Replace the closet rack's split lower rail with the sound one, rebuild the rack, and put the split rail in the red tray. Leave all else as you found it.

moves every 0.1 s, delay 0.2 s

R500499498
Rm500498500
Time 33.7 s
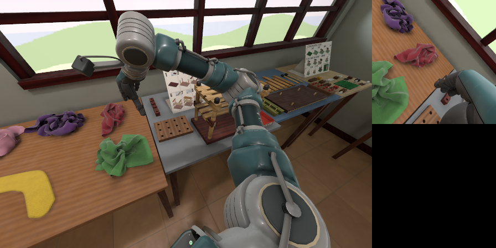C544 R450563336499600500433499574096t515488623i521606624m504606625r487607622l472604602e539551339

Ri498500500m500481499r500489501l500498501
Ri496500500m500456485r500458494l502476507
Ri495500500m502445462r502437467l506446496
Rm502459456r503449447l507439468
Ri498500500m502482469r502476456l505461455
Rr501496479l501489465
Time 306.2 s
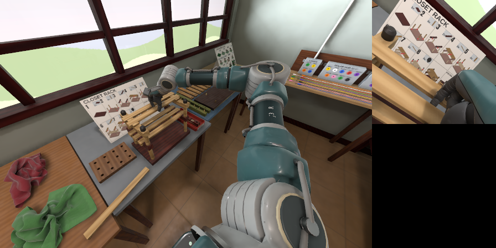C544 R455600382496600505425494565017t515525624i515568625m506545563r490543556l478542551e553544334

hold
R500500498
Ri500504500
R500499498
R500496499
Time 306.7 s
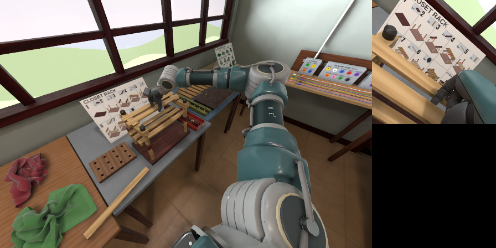C544 R455600382496600505425494565019t515523624i515571625m506545563r490543556l478542551e553544334

R499491498
R498483497
R495478493i499501500e498491499
R489476484t500499500i499500500m500500501r500500501l500500501
R482476474i500498500m500499505r500499502
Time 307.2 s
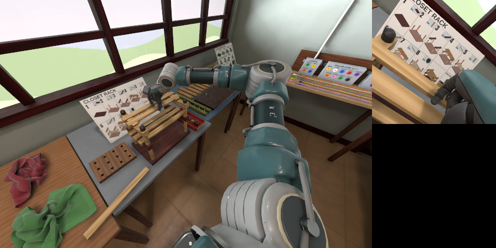C544 R455597381496600504425494566021t515523624i515573625m506545563r490543556l478542551e553543334

R474478464i500497500m500500506r500498506l501498505
R469481457m500500506r500499504l500499503e480483502
R466488452i500499500m500500506l501497504
R467497451m500500502r500500502l501498503
R469509451m500500502l501499503
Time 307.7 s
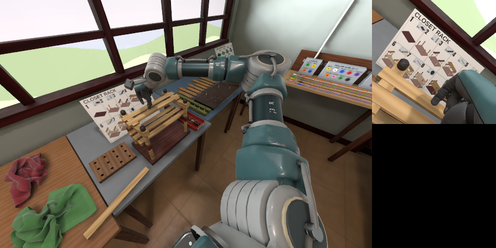C544 R447587371496600505425494566020t515522624i515571625m506544568r490541560l478540554e548536334

R472519452m500500502r500500502e470495504
R475526453500499499500r500500502e469497504
R478530453500498500500r500500502l500500501e469502504
R482534454500498500500e470508505
R486538455499497500500r500499501e469512504
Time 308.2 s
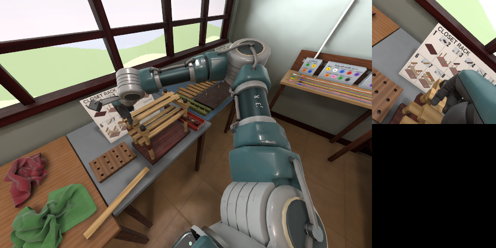C544 R430591345496600505424494565020t515522624i515571625m506544573r490541564l479539558e533531336

R488540457500497500500r500499501l500501501e471517505
R490542459500496501500e470519503
R493543460500496501500
R495544461500496501500
R496546462500497500500
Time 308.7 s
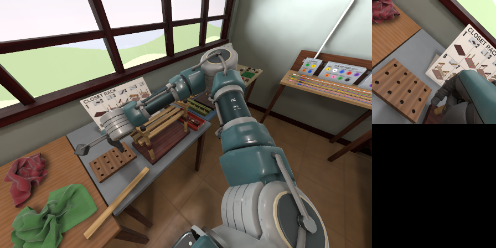C544 R423611323496600505421494561020t515522624i515571625m506544574r490540566l478539560e517537338

R497547463500497500500e470533498
R498547464500497500500e471534496
R499546464500496501500
R499543467e477537493
R499539471500498501500e478532491
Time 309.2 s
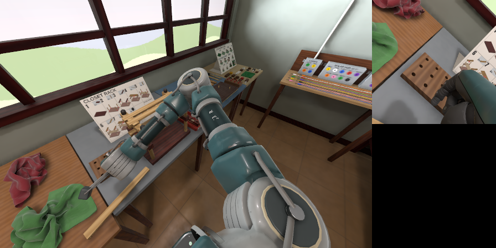C544 R421634305495600504418494556020t515522624i515571625m506544574r490540566l478539560e502552337

R499530480
R500522489
R500512496
hold
R500500499
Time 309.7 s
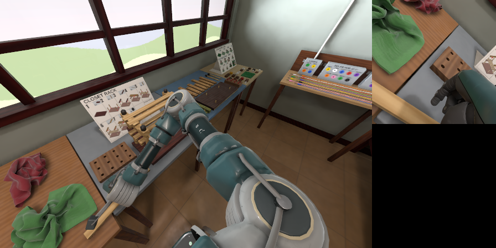C544 R420652293494600504416493554020t515522624i515571625m506544574r490540566l478539560e493567334

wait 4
R500500499
R500500500
hold
hold
hold
R500505498t500496500i500504500
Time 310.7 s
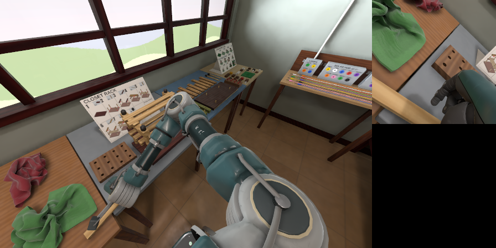C544 R420653293494600504416493554020t515522624i515571625m506544574r490540566l478539560e493569334

R500510498
R500516499
R499518499e497510497
R499517499
R499512498
hold
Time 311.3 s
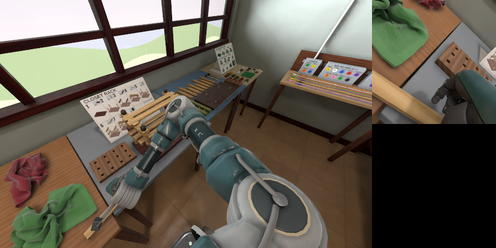C544 R420659293494600504416493554026t514519624i515575625m506544574r490540566l478539560e492572333

R500501499
hold
hold
Rt501506500i500495500
hold
Rt500506500i500495500
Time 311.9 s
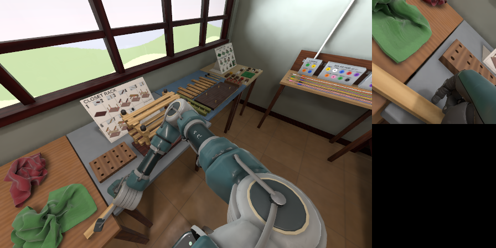C544 R420662293494600504416493553026t514519624i515575625m506544574r490540566l478539560e492574332

Rt500505500i500495500
Rt500504500i500495500
Rt500504500i500495500
Rt500502499i500497499
Rt500507498i501491498m500500498r500500498l501500498
Rt501513496i502487496m500500497r500500497
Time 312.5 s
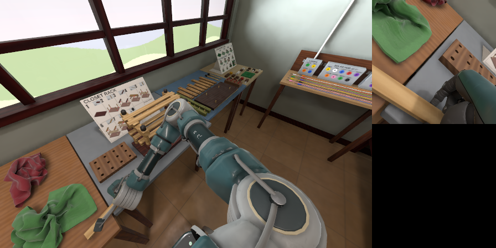C544 R420662293494600504416492553015t515526624i515568626m506544574r490540566l478539560e492574332

Rt501514496i502486496m500500497l501500497
Rt501515496i502486496m500500497r500500497
R501500498m500500497r500500497l501500497
Rm500500497
Rm500500497r500500497l500500498
Rm500500497l500500498
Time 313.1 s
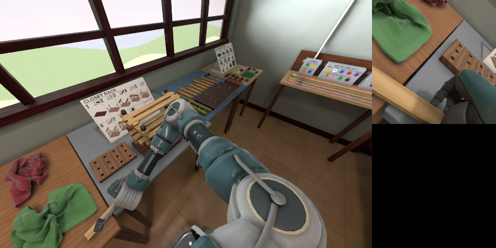C544 R420662293494600504416492553013t515527624i515567625m507544569r490540561l479539556e492574332

hold
Rm500500497r500501498l500501498
R500499499
R500496499
R500489499m500501499r500501499l500501499
R500479499
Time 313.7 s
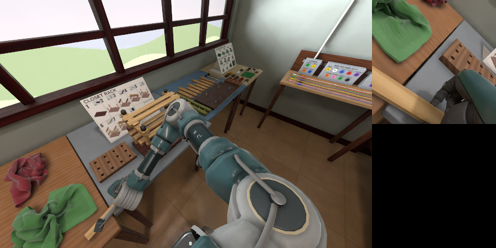C544 R420662293494600504416493553013t515527624i515567625m507544564r490540558l479540553e492574332

R499468500e502476505
R498457501r499501499l500501499e504469506
R497448502501500500500e505462506
R497444502501501501500e507462505
R497442503502501501500
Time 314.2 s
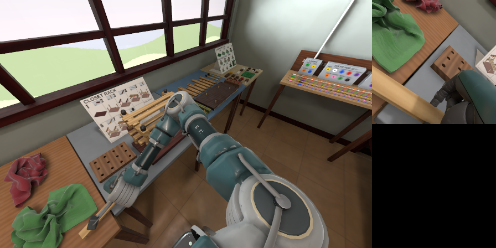C544 R420650294494600504416492554014t515527624i515567625m507545563r490541557l478542552e493566334

R497442503502502502500e508462501
R497443503502502502500e511463501
R497443502501502502500e512464499
R497443502501502502500e513465498
R497442503502503502500e512465496
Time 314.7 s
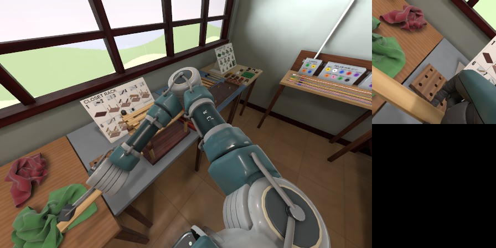C544 R419622296491599507418489556014t515527624i515567625m507545563r490542556l478542551e497547335

R498443504503503502500e514467496
R501446508502502502500e519470495
R505451515502502502500
R510460525502503503500
R516471534502503502500
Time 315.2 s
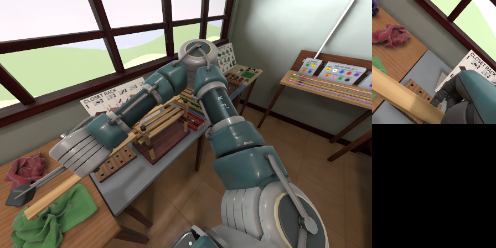C544 R418596298488599510420484558014t515527624i515567625m507545563r490542556l478542551e504530334

R521483541502502502500
R525492546502502502500e553512506
R527498548502502503500e552515502
R527500548502503503500e551517500
R526501548502502502500e548520498
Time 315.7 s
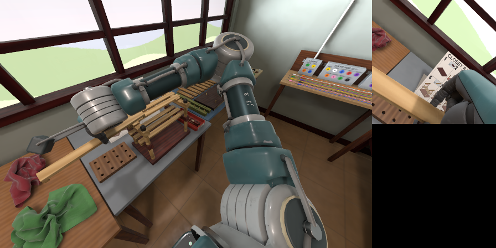C544 R426580317484598513424479561014t515527624i515567625m507545563r490542556l478542551e525529336

R526500548502502501500e544518495
R526500549502502501500e542517493
R527500549t503514497r500501500
R528502548
R528504548
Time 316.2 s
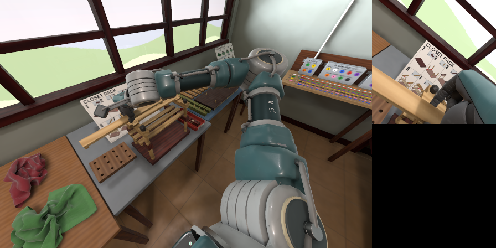C544 R439580342482597517427475563014t515527624i515567625m507545563r490542556l478542551e549537334

R529507546
R531511543501500501500t500515496
R531517535
R529521525
R522522514
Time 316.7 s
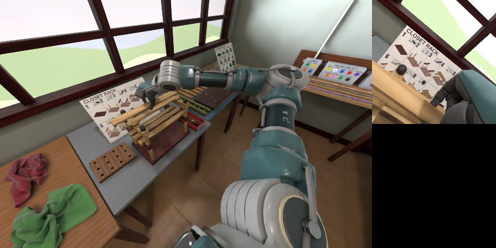C544 R454583367481597517427475564014t516527624i515567625m507545563r490543556l478542551e564546329

R512520506e508505495
R504514501e503501498
R500506499
hold
hold
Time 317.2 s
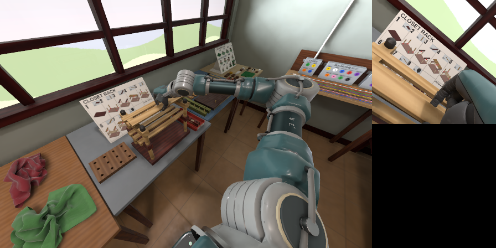C544 R463594375481597518427474563014t516527624i515567625m507545563r490543556l478542551e570550326

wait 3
R500499497
hold
R500498498
hold
hold
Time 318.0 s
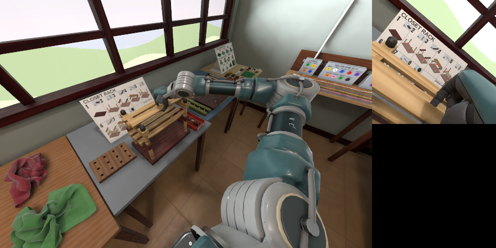C544 R463594374481597518427474563014t516527624i515567625m507545563r490543556l478542551e570550326

hold
R498500498500500499500
R496501499501499497500
R495502500503499496500
R496503500502499497500
R499504498
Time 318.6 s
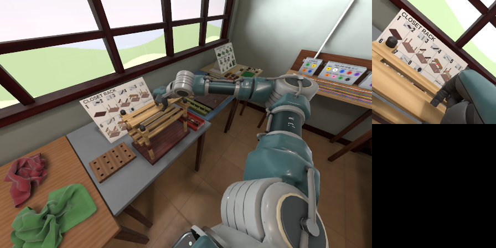C544 R463594375482597518427475563014t516527624i515567625m507545563r490543556l478542551e569550327

R501505498
R501504498
R501503499
hold
R501501499
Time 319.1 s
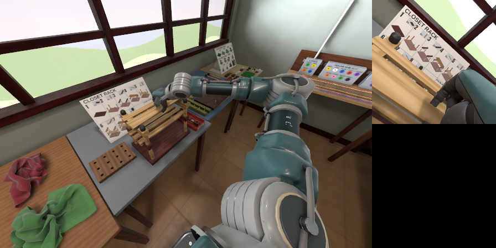C544 R462596375485597519425476562014t516527624i515567625m507545563r490543556l478542551e568550327

R502502499499500501500t500514496
R502503499498500502500
R502503498498500502500
R502502496
R502501495499500500500
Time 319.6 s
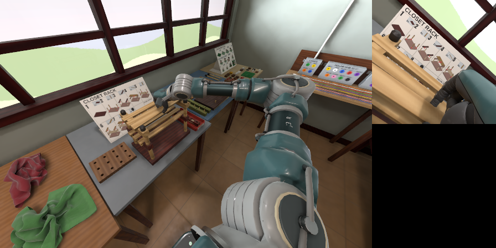C544 R463598375484597518426476562014t515527624i515567625m507545563r490543556l478542551e569550327

R502501495498500499500
R500501497495500496500
R498502500493500492500
R497502501492500490500
R497502500493500491500
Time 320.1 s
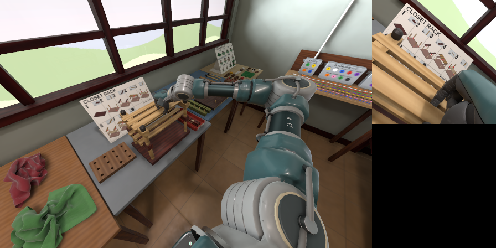C544 R464599374485598514426479564014t515527624i515567625m507545563r490543556l478542551e569551327

R498501499496500495500
R499501499498500498500
hold
R500500498
R500500498
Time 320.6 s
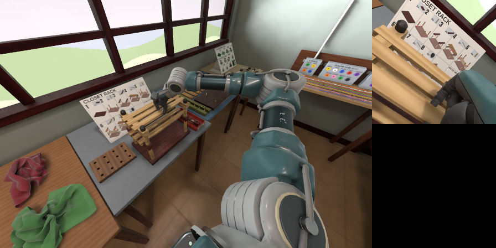C544 R463600375496600504424494565014t515527624i515567625m507545563r490543556l478542551e563548330

Rt500507498i501493498
Rt500499500i500499500
Ri500501500
Rt500499500i500502500
Rt500498500i500503500
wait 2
Ri500503500
hold
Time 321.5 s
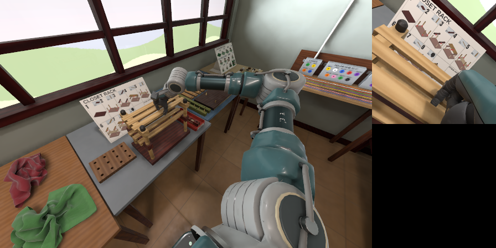C544 R463600375496600504424495565018t515524624i515569625m507545563r490543556l478542551e562548330

R500500498i500504501
R500499498i500504501
hold
R500497499
R500494499
R499488499
R499482498
